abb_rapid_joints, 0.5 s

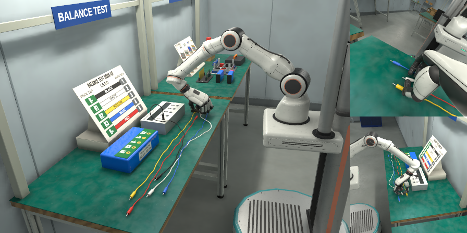R joints 15 52 78 -50 104 147, 547 -236 4, -1 -23 -97, -100 4 1, 7, tips 24 46 155, 25 88 157, 9 61 105, -14 56 92, -31 56 83. Torso joints 511. Base. Camera 229 1411 756, 26 -87 -42, -96 -26 -5
MoveAbsJ [14.6,52.2,77.6,-50.4,103.6,146.5], vmax, fine, tool0;
g_MoveTo 7.3;
Set_thumb [24.2,45.8,154.8];
Set_index [25.0,87.6,156.9];
Set_middle [9.2,61.2,104.5];
Set_ring [-14.2,56.2,92.0];
Set_little [-30.6,56.1,83.4];
Set_torso [510.7];
Set_base [0.0,0.0,0.0];

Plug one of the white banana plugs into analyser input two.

MoveAbsJ [14.0,50.3,78.0,-51.0,105.8,145.5], vmax, fine, tool0;
g_MoveTo 7.4;
Set_thumb [24.3,45.9,154.8];
Set_index [24.5,87.9,156.9];
Set_middle [9.1,61.5,104.9];
Set_ring [-14.2,57.2,93.9];
Set_little [-29.8,55.2,84.1];
